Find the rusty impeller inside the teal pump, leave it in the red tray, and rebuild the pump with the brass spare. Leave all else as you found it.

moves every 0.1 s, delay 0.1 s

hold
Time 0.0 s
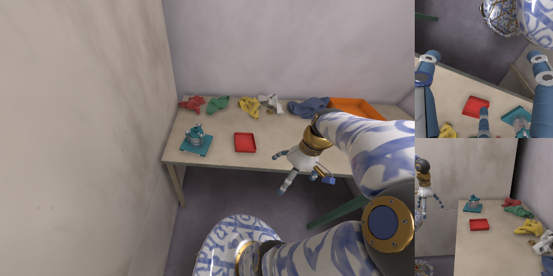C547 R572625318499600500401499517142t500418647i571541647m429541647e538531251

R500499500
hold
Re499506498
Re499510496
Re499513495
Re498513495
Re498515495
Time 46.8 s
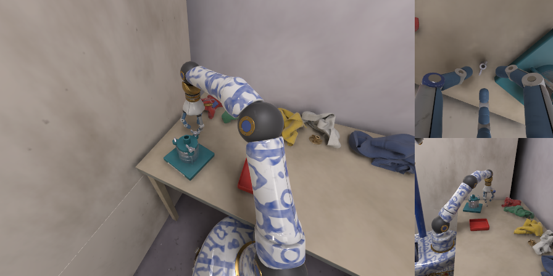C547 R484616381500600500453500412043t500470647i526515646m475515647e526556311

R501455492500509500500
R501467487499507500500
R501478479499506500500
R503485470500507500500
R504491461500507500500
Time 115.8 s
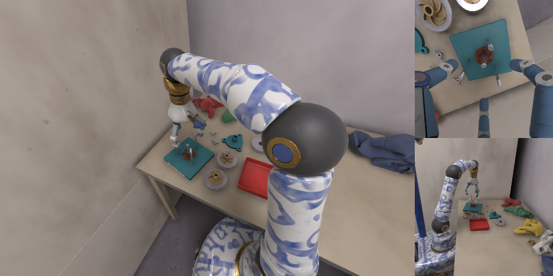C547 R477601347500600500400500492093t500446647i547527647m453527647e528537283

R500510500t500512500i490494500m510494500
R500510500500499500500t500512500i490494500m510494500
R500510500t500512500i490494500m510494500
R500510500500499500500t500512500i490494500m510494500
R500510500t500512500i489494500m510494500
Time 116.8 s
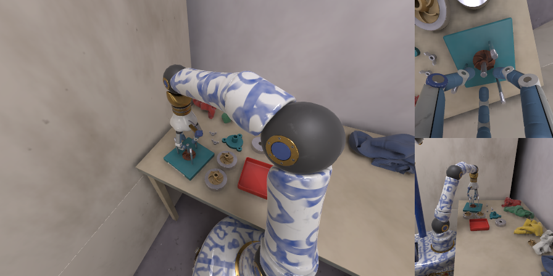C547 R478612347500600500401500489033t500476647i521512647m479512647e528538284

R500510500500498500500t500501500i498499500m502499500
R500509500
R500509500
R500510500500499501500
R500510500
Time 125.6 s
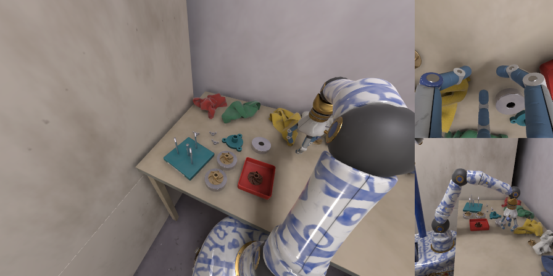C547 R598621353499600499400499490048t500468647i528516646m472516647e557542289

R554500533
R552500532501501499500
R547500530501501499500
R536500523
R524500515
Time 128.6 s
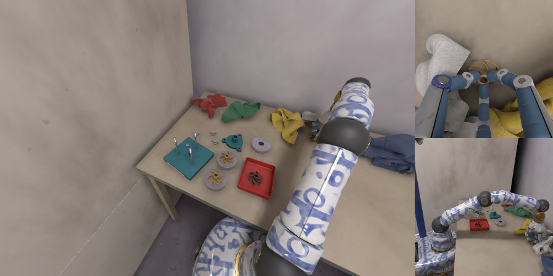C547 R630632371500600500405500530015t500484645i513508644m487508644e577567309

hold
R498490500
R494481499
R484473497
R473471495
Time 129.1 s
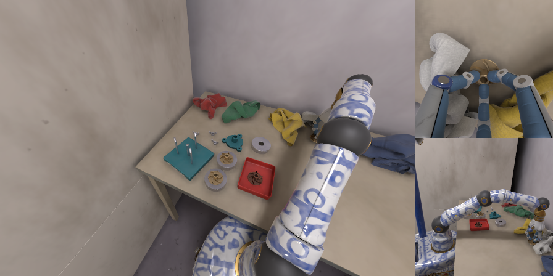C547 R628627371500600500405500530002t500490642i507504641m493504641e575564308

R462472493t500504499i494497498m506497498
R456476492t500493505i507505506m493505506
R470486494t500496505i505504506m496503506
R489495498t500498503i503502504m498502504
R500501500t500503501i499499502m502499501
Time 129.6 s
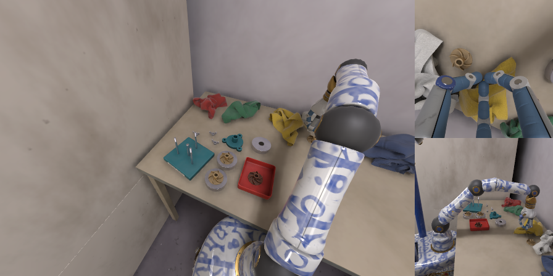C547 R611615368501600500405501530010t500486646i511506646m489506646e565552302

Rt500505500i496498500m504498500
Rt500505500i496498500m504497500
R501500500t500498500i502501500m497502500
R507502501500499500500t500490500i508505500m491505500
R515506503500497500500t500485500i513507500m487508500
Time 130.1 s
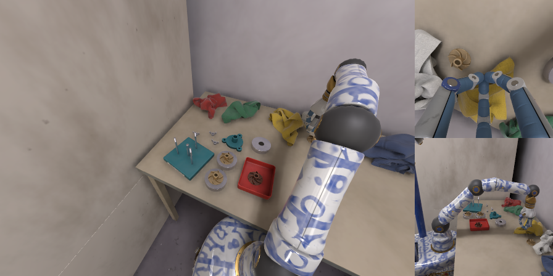C547 R612615368500600500405500530005t500490647i509505647m491505647e565553302

R525511505500494500500t500483500i515509500m484509500
R532514505500492500500t500486500i513508500m487508500
R529512505500494500500i509505500m491505500
R522509504500496500500
R511505502
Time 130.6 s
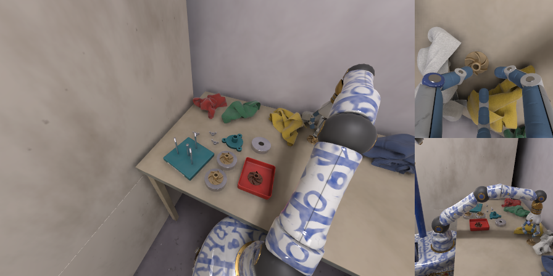C547 R625621371500600500402500520046t500469647i526515647m473515647e575563307

hold
R500499500
hold
R500500500t500503500i498499500m502499500
R500504500t500505500i493496500m505497500
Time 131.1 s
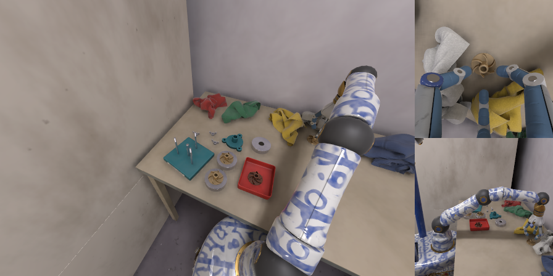C547 R627622371500600500402500519048t500468647i528516647m472516647e576564308

R500509500t500505500i491495500
R500513501t500505500i496498500m505497500
R500513501t500505500i496498500m505497500
R500514500t500502499i498499499m502499499
R500513500t500505498i492495497m507496497
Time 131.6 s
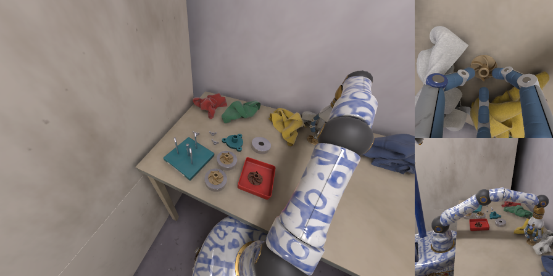C547 R627628371500600500402500519032t500476647i520512647m479512647e576564308

R500511500t500501499i498499499m502499499
R500509501t500506499i494496498m507496498
R500506500t500509497i490494495m511494495
Rt500511495i487493493m513492493
Rt500496502i505503503m495503503
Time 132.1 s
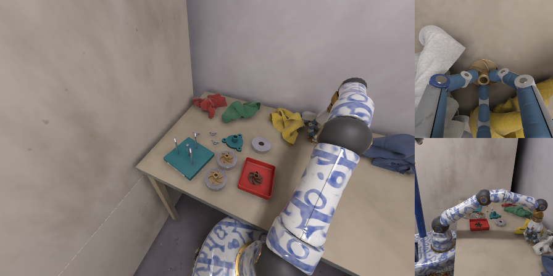C547 R627632371500600500402500519017t500482645i513508644m487508644e576565308

Rt500495503i507504503m493504504
Rt500494503i508504503m492505504
Ri504502502m499501502
Rt500498501i502501501m503499501
hold
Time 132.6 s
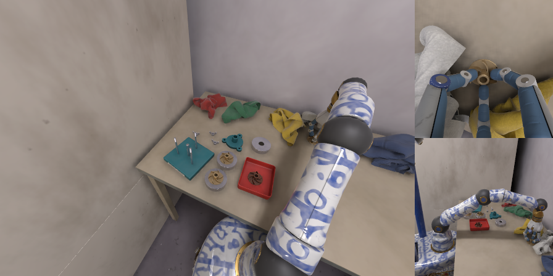C547 R627632371500600500402500519025t500479646i518510646m483510646e576564308

R500503500500501500500m504498500
Rm504498500
R500503500500500500500m504498500
Rm504498500
Rt500504499i496498499m504498498
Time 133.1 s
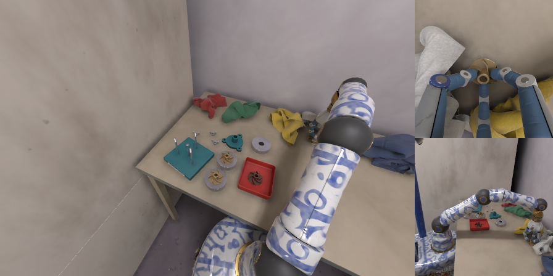C547 R627632371500600500402500520023t500478647i519510646m488507647e576564308

Rt500509496i489495495m509495494
Rt500513494i484491492m514492491
R500501500t500512494i487493493
Rt500508497i492495496m509495495
Rt500502499i498498499m502499499
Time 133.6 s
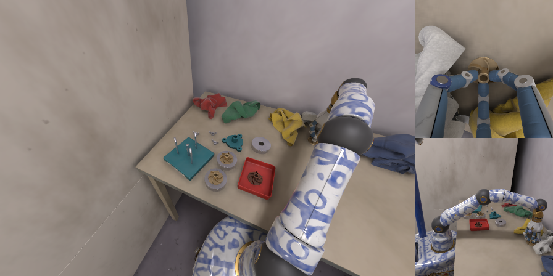C547 R627632371500600500402500520015t500482645i515509645m491505645e576564308

R500501501t500499500i501500500m499501500
Rt500498500i502501500m498501500
hold
R500501500
hold
Ri501501501m499501501
Ri502501501
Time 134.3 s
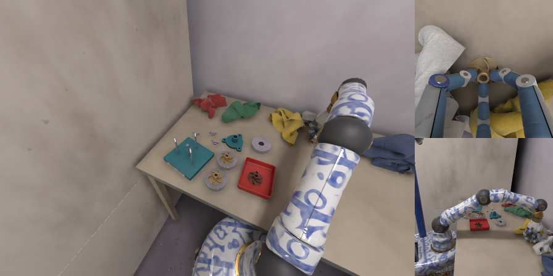C547 R627632371500600500402500520019t500479646i516510644m489506644e576564308

hold
Rt500503501i505503503m501501503
Rm501500502
Rt500504501i504502502m497502502
Rt500502499i499499500m500500499
Rt500506497i492495497m506496496
Rt500511494i487492494m513492492
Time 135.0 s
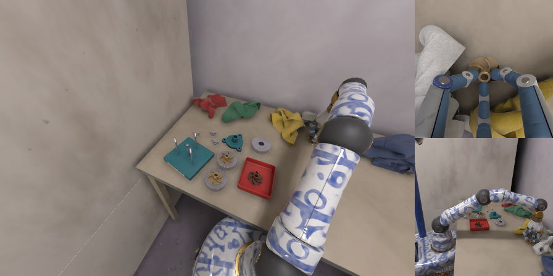C547 R627632371500600500402500520018t500481647i518511645m490506645e576564308

Rt500511494i486492493m513492492
hold
Ri488492494
Rm511494493
hold
R500497500
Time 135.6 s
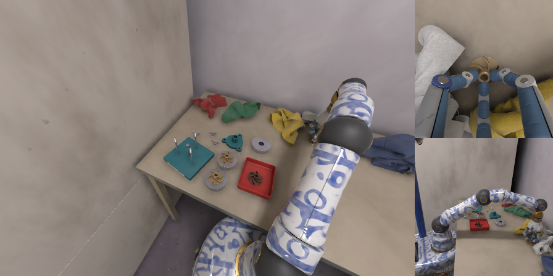C547 R627632371500600500402500520014t500482646i516510644m492504644e576564308

R499488500
R494477499
R484470497t500511495i490491494m507495496
R474468495
R465471493
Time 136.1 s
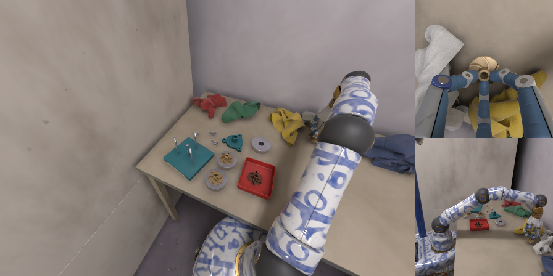C547 R622623371500600500402500520012t500482646i515510645m495504643e571559305

R457476492i490490494m506495496
R448480491
R442483490
R439486490
R438487490i490489493
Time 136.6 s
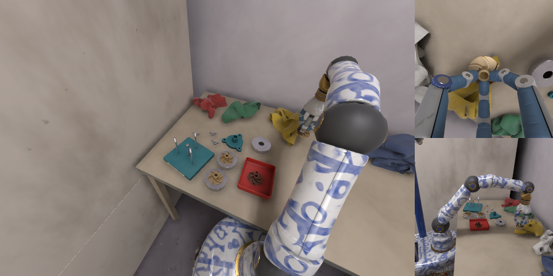C547 R596612367501600500402501520012t500482646i515509645m495503643e555544294

R438487490500500501500
R438487489
R438487489
R438487490t500512494i490489493m505495496
R438487490
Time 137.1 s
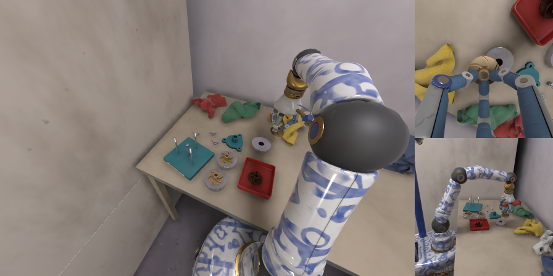C547 R563605361501600501402501520012t500482646i515509645m495503643e543536281

R438487490
R437487490
R438488490i490488493m504495497
R438488489
R438488490
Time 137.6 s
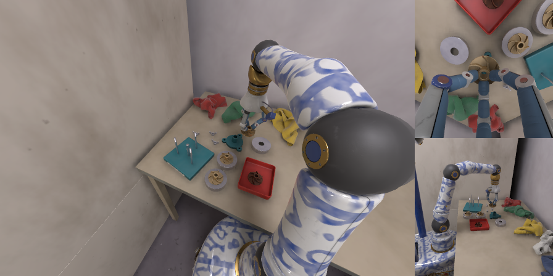C547 R530599356501600500402501520012t500482646i516509645m495503643e536534275

R438488490
R438489490
R438491489i490488493m504496498
R442494490
R451498492500500501500
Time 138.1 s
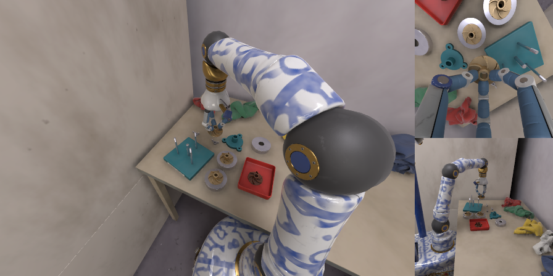C547 R497593351501600500402501520012t500482646i516508645m495502643e530535278

R461503494
R469508495
R476515496
R483522497i490488493m503496498
R489525498
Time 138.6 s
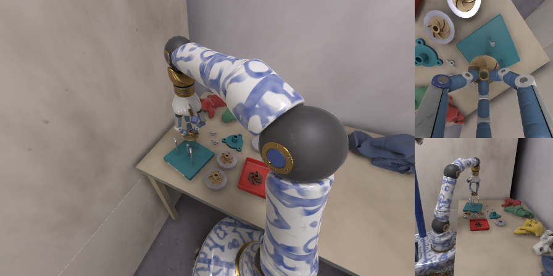C547 R479598349501600500402501520012t500482646i516508645m495502644e525537281

R495524499
R499518499
R500509500
hold
Rt501512494i490487492m502497498
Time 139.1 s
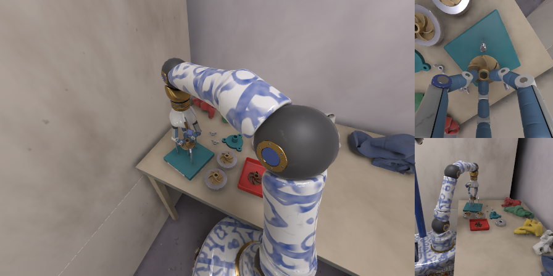C547 R477607348500600500402500520012t500482646i516508645m495502644e524538282

hold
hold
hold
R500500500
R499501501
R499502502
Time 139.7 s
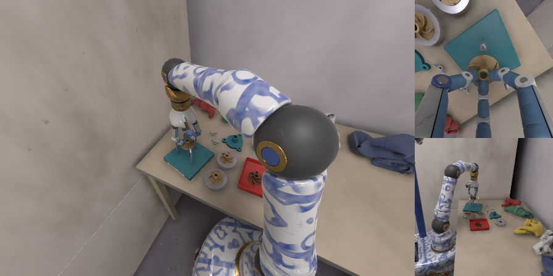C547 R477607348500600500402500520012t500481646i516508644m494502644e524538282

R500503501
R500504500t501513494i489488493m501497499
R500505500
R500505500
R501504500
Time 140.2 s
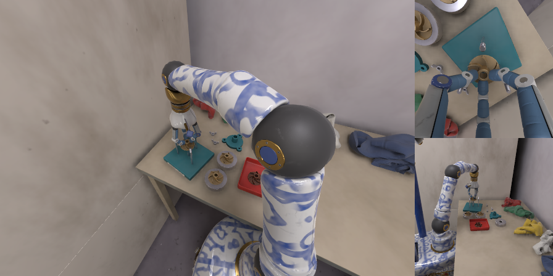C547 R477610349500600500402500520013t500482646i516508645m494502644e524538283

hold
hold
R500500500
hold
R500500500
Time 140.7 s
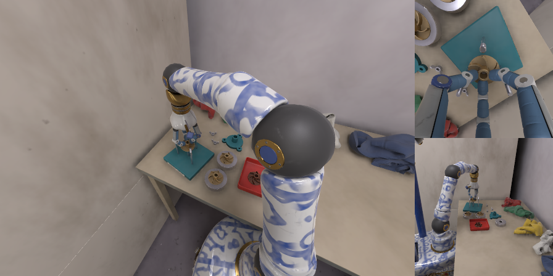C547 R477611349500600500402500520013t500482646i516508645m494502644e524538283

R500507499
R500515499e496501500
R500522500
R500525499
R501524499
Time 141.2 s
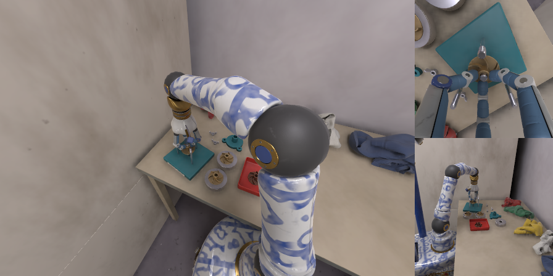C547 R477619349500600500402500520013t500482646i515509645m493502644e523539284

R501520499
R501515499
R500511499
R500506499
hold
